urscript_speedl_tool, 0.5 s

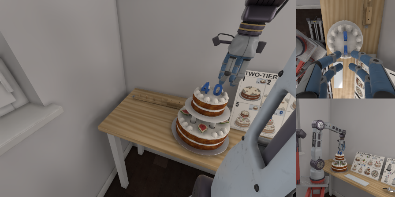R 288 206 422, -3 100 4, 38 -3 93, 22, tips 19 -17 147, 18 21 146, -18 15 146, -18 -15 146. Base. Head -26 34. Camera 507, 0 57 82, 100 0 0

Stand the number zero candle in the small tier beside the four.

speedl(in_tool([0.001, 0.000, -0.014, 0.00, 0.00, 0.00]), a=5)
rq_move(207)
set_thumb([0.000, -0.002, 0.000])
set_index([0.000, -0.007, 0.000])
set_middle([0.000, 0.000, 0.000])
set_ring([0.000, 0.000, 0.000])
set_base([0.000, 0.000, 0.000])
set_head([0.00, 0.00])
